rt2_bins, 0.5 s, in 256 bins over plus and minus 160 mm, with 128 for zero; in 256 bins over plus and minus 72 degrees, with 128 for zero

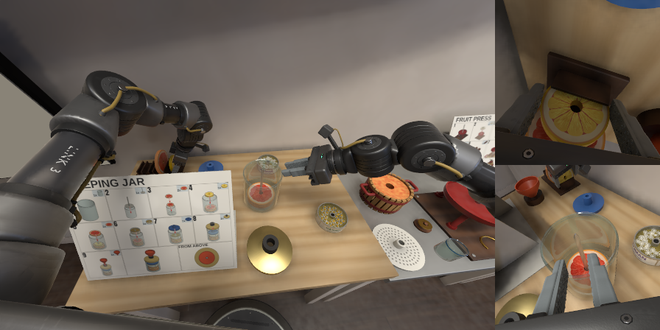R 499 -82 202, 27 78 -56, 94 -33 -1, 24. L 637 362 49, 6 51 -86, -98 -11 -13, 75. Base. Head 5 45. Camera 131 7 580, 70 6 -71, 9 -100 0

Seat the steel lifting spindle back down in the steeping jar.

0 128 128 128 128 128 128 200 126 122 199 124 129 127 91 128 128 128 128 128
